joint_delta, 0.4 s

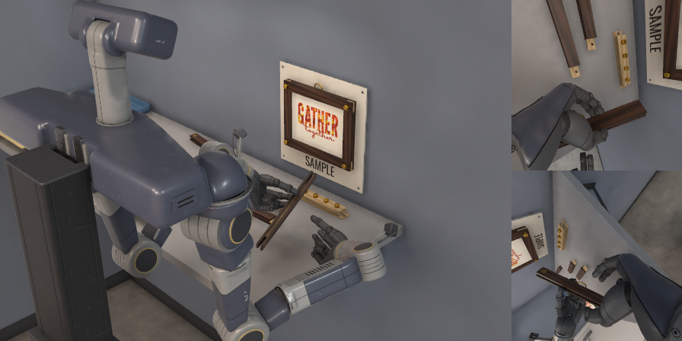R joints -12 17 30 84 61 -91 76, 509 -64 1032, 11 97 23, 40 17 -90, 54, tips 15 12 124, 24 81 126, 6 82 125, -10 40 66, -22 39 59. L joints -22 18 18 103 13 -79 116, 563 70 1046, 59 -77 -23, -24 -45 86, 23, tips 15 -26 124, 24 -63 126, 6 -64 125, -10 -43 56, -22 -42 51. Torso joints 689. Base. Camera -607 -1062 1964, 60 65 -46, 73 -69 -3

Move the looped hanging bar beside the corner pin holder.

R430470470516504595530501t500499500i500500500r500500500l500500500 L526441543495710600418485t502482495i499510497m500508497r499500501l500500500 B500500500
